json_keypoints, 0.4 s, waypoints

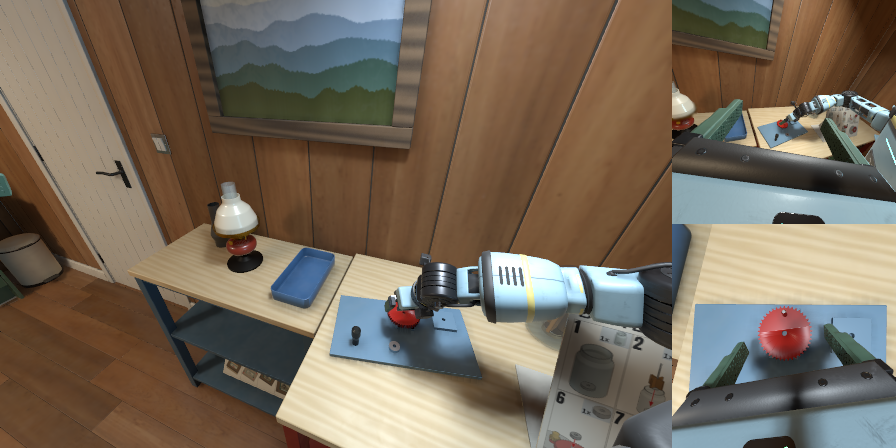R 526 -340 915, 49 -9 -86, -19 -98 0, 106. L 367 201 1364, 45 -88 -14, -89 -46 2, 110. Base. Camera 123 -24 1450, 83 -23 -51, -27 -96 0
{"right": {"points": [467.0, -329.0, 1018.8, 538.3, -278.5, 915.2, 514.5, -402.2, 915.1]}, "left": {"points": [312.8, 307.0, 1381.3, 309.7, 171.5, 1365.4, 425.0, 231.5, 1362.7]}, "base": [0.0, 0.0, 0.000]}

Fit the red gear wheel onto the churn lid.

{"right": {"points": [484.7, -332.6, 982.3, 555.2, -281.7, 878.3, 531.4, -405.5, 878.0]}, "left": {"points": [312.8, 307.0, 1381.1, 309.7, 171.5, 1365.2, 425.0, 231.5, 1362.5]}}
